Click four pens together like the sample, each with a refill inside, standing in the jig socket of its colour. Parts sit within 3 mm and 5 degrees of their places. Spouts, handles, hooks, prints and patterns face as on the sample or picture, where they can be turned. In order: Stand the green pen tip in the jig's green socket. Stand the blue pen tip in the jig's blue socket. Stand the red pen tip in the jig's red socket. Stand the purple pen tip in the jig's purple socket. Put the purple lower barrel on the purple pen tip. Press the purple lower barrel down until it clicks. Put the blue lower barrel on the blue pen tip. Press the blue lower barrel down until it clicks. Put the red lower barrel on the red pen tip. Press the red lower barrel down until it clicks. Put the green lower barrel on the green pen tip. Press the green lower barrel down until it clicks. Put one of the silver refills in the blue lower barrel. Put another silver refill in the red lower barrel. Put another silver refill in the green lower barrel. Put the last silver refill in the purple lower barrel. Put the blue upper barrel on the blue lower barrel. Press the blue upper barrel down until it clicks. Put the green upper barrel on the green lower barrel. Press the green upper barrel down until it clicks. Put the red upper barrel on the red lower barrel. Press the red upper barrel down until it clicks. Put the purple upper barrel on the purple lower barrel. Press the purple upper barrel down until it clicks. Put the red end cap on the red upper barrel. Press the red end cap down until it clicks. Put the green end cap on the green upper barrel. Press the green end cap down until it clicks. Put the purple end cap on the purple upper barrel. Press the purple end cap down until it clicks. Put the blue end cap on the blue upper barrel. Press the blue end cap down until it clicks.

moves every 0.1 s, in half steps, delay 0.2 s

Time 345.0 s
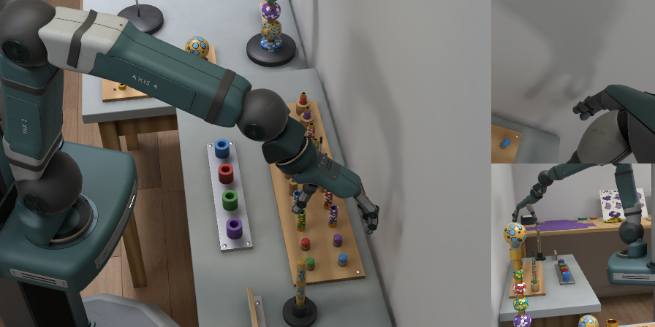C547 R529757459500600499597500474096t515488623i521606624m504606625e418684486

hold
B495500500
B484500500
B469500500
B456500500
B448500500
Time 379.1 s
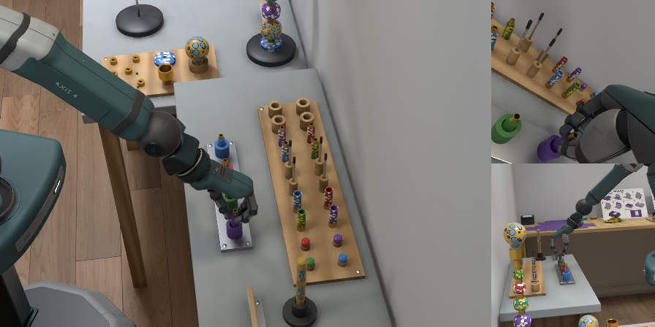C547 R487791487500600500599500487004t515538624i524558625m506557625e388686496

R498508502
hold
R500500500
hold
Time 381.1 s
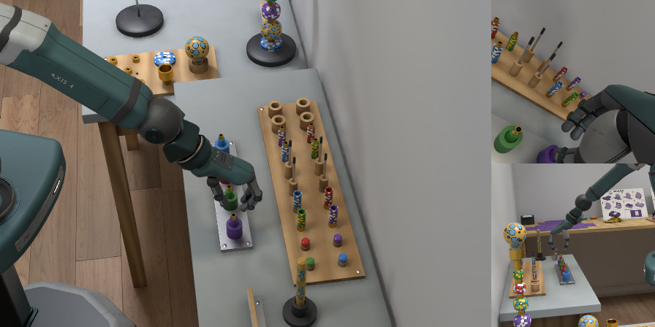C547 R489783493501600500600499493021t515529624i524564625m507565625e385685498

R536492593500480500500
R536498593502482500500
R536500593502482500500
R536504593500482498500
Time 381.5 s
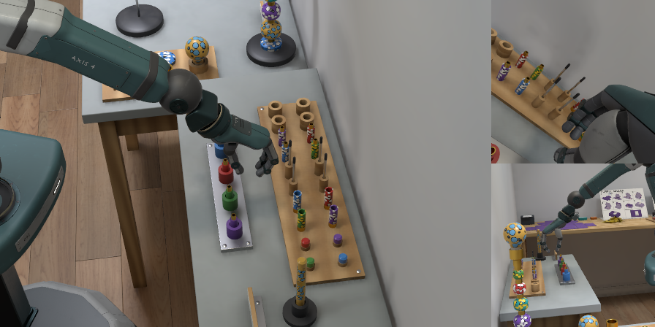C547 R497780512500600499600500508021t515529624i523565625m507565625e392687501

R536508593500482498500
R534514592502484500500
R532520588502486500500
R526530573502488498500
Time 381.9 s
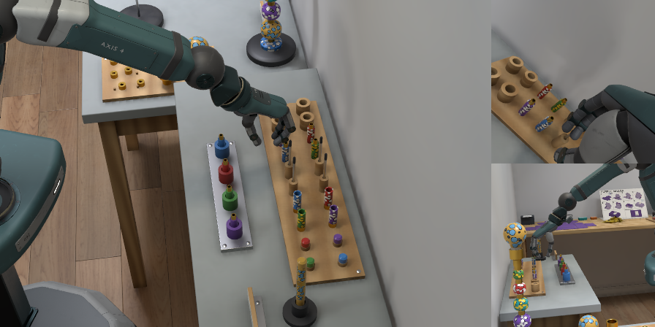C547 R505781531500600499598500521021t515529624i523565625m507565625e401691506

R518538554500492498500
R509546529
R503550510
R500534502
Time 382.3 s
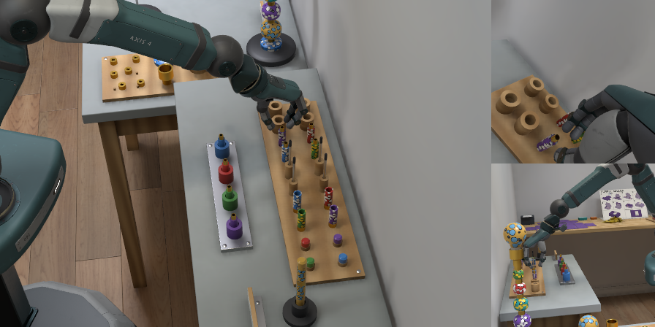C547 R510788545500600500596500529021t515529624i523565625m507565625e410695511

R498514500500500500500
hold
hold
hold
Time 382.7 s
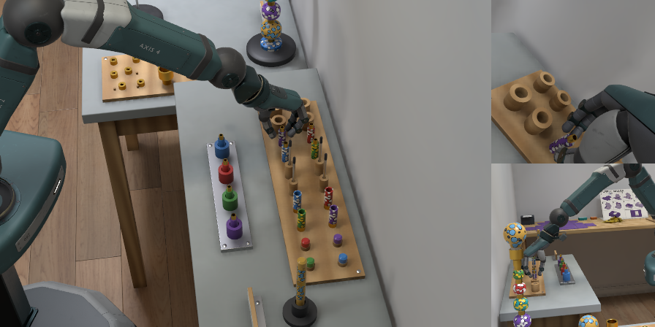C547 R510795546500600500596500529021t515529624i523565625m507565625e412696512

Rt500505500i500497500m500495500
hold
Rt500505500i500496500m500494500
Rt500504500i500496500m500494500
Rt500504500m500494500
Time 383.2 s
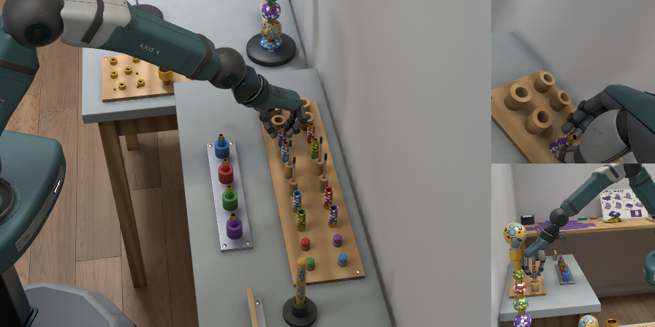C547 R510794546500600500596500529013t515533624i523562625m507560626e411696512

Rt500499500i500496500m500499499
Ri500496500
Rt500503499i500501500m499497499
Rt500509498i500500499m499495499
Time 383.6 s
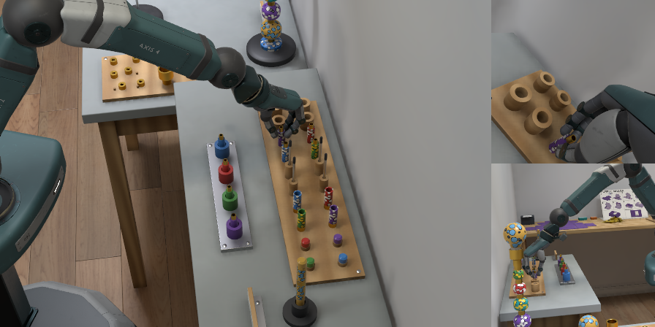C547 R510794546500600500596500529011t515532625i524558625m507558625e411696512

Rt501512497i499499499m499494498
R500494500i499497499m500494498
R500484500i499496499
R499466494
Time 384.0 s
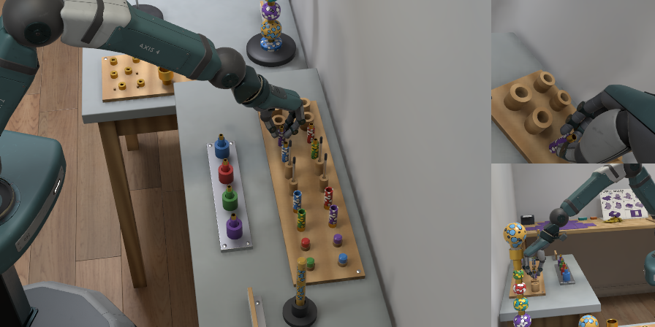C547 R510794546500600500596500529008t516536624i523559625m506557626e411696512

R494444481500502500500m500493497
R484432462500506500500
R475434439500510500500
R469446422500514500500t500510497m499493497
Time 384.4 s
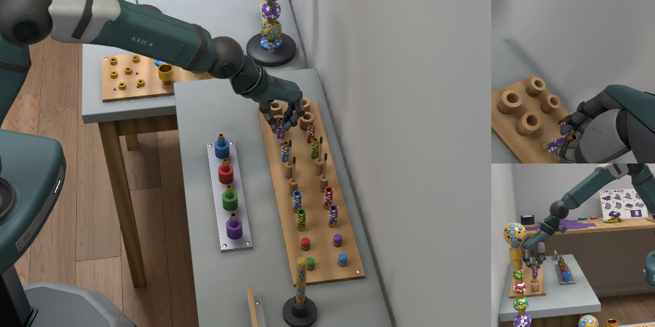C547 R509783541500600500596500527008t516535624i523559625m507557626e405692509

R466460412500516500500i499496499
R465472405500518500500t500512496i499495498m499492496
R463480403500520502500
R463486401500520502500
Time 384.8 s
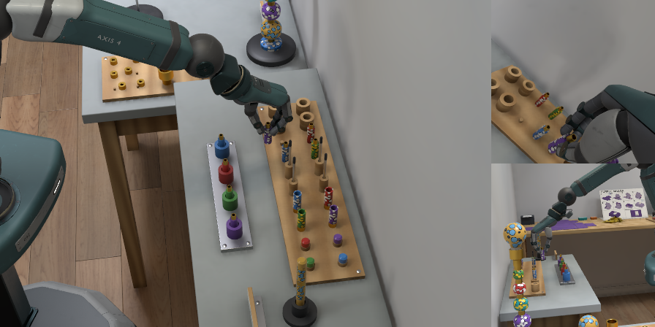C547 R501774523501600500599499515007t516535624i523559625m507557626e393687502

R463492399498520500500
R463500397498520500500
R463510399500522502500
R468520412500520502500
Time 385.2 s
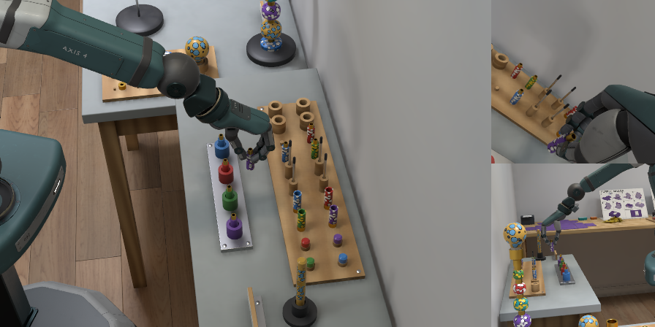C547 R493772503501600500600499500007t516536624i523559625m507556625e383685499

R476530431498514500500
R485530454498510500500
R495522477
R499512492
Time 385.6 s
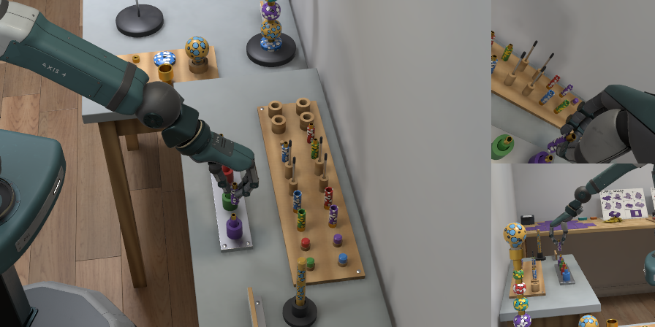C547 R488777489500600500599500488007t516536624i523559625m507556625e380684497

R500506498
hold
hold
hold
